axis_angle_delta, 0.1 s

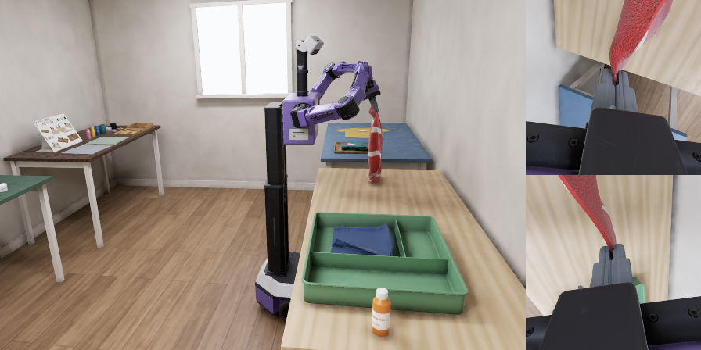R 447 -113 469, 34 0 -94, 94 0 34, 3. L 445 163 468, 34 0 -94, -94 0 -34, 5. Base. Camera 307 -2420 831, -19 94 -30, 98 19 -4

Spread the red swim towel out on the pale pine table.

right position: 1.0 -0.3 4.0; rotation: 0.38 -0.72 -0.58 0.2; gripper: 0.0
left position: 1.0 0.3 4.1; rotation: 0.25 -0.86 -0.45 0.2; gripper: 0.0
base: 0.0 0.0 0.0
